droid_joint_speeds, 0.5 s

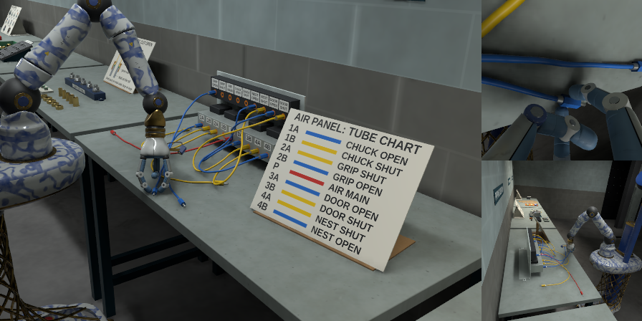R joints 3 37 -26 123 -15 26 112, 350 -240 12, -20 -32 -93, -51 -78 38, 29, tips 0 28 103, 17 9 147, -17 10 146. Torso joints 564. Base. Camera -236 -1452 609, 56 75 -36, 81 -59 2

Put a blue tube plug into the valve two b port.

[0.00, 0.00, 0.00, 0.00, 0.00, 0.00, 0.00, 0.97, 0.000, 0.000, 0.000, -0.041, -0.022, -0.021, 0.046, -0.025, -0.024, 0.000, 0.000, 0.000, 0.000]
